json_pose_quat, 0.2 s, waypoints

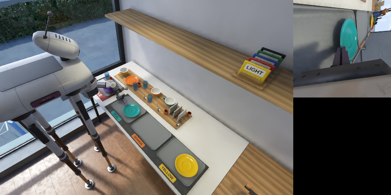R 496 -79 42, 0 -83 -56, 0 -56 83, 3. Base. Camera 17 -912 1123, 46 52 -72, 75 -66 1
{"arm": {"position": [0.496, -0.079, 0.042], "rotation": [0.471, 0.882, 0.000, 0.001], "gripper": 0.003}, "base": [0.000, 0.000, 0.000]}

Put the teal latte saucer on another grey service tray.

{"arm": {"position": [0.496, -0.078, 0.035], "rotation": [0.463, 0.887, 0.001, 0.001], "gripper": 0.000}}
